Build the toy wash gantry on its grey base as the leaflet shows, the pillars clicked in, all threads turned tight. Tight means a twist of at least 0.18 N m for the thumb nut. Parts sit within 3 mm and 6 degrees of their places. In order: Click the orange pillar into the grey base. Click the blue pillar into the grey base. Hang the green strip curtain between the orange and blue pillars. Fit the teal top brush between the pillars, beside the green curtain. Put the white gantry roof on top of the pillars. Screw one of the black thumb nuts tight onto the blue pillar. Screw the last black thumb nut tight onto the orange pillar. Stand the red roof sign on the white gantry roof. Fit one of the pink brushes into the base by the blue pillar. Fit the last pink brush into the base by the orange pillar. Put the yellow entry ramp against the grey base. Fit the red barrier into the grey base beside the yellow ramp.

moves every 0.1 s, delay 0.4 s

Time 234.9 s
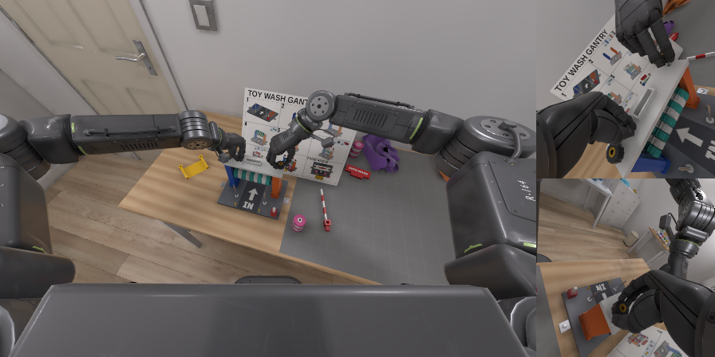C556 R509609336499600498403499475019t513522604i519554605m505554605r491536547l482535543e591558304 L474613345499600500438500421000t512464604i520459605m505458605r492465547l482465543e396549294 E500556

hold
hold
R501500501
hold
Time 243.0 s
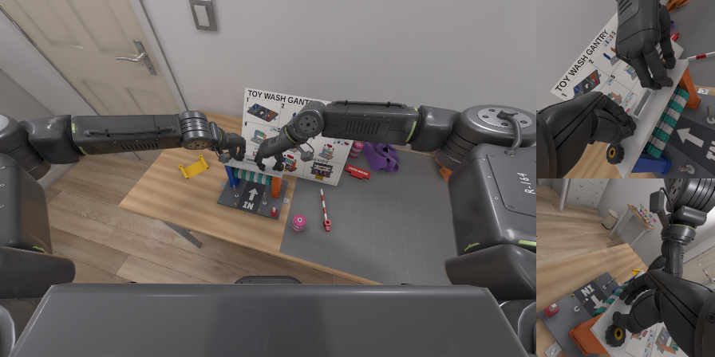C556 R500611335500600499400500503021t514525603i519559605m505558605r491536547l482535543e589553306 L474613346500600501438500421000t512463604i520459605m505458605r492464547l482465543e396550294 E500556

R504501504500491500500t500491501
R505501504500492500500t502491501
R506501503500492500500t502490501
R507501503500492500500t503490501
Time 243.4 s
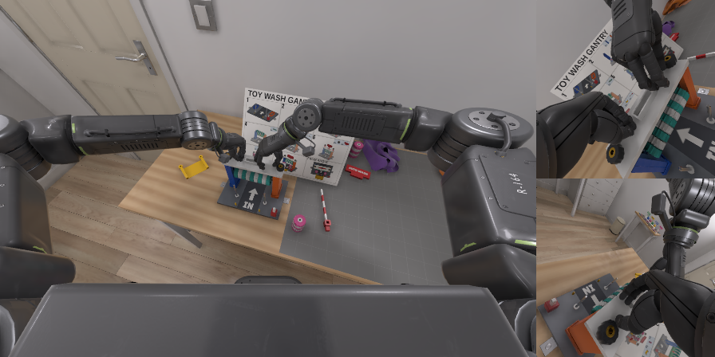C556 R500611337500600500400500493023t508523603i519559605m505558606r491536547l482535543e587555306 L475613345500600501438500422000t512463604i520459605m505458605r492464547l482465543e396550294 E500556

R507501501500492500500t504491501
Rt505493501
R503500500500497500500t505496500
Rt505499500
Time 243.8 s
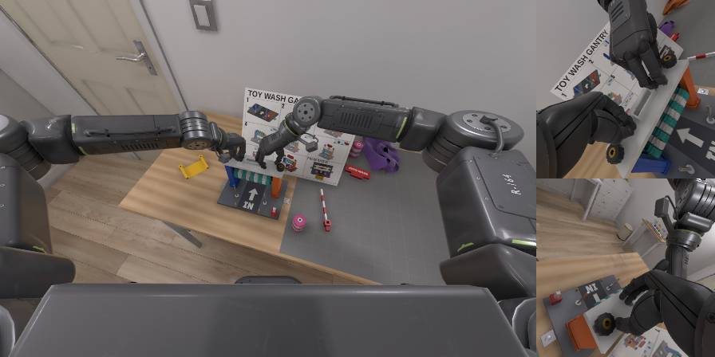C556 R501611338500600500401500483026t508519604i519559605m505558605r491536547l482535543e586557307 L475613345500600500438500422000t512463604i520459605m505458605r492464547l482465543e396550294 E500556

Rt505500500
Rt505501500
Rt505502500
Rt505503500 L500511500
